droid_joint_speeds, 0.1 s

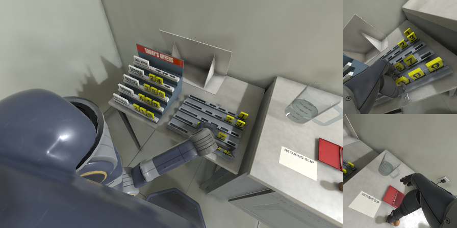R joints 60 69 -48 98 56 -97 17, 516 -339 1119, 0 0 -100, 100 0 0, 96, tips 15 -12 123, 21 106 124, 4 106 125, -13 107 122, -28 104 102. L joints -31 2 -5 107 -25 -79 41, 417 48 852, 3 0 -100, -99 -11 -3, 9, tips 15 -30 124, 15 -64 126, 7 -43 74, -10 -40 66, -21 -39 60. Torso joints 620. Base. Head 32 56. Camera 94 36 1470, 48 30 -83, 53 -85 0

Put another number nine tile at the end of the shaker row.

[0.00, 0.00, 0.00, 0.00, 0.00, 0.00, 0.00, 0.00, 0.000, 0.000, 0.000, 0.000, 0.000, 0.000, 0.000, 0.000, 0.000, 0.000, 0.000, 0.000, 0.000, 0.000, 0.000, 0.00, 0.00, 0.00, 0.00, 0.00, 0.00, 0.00, 0.98, 0.000, 0.000, 0.000, 0.010, 0.013, 0.001, 0.000, 0.000, 0.000, 0.000, 0.000, 0.000, 0.000, 0.000, 0.000, 0.000, 0.000, 0.000, 0.00, 0.00, 0.00]
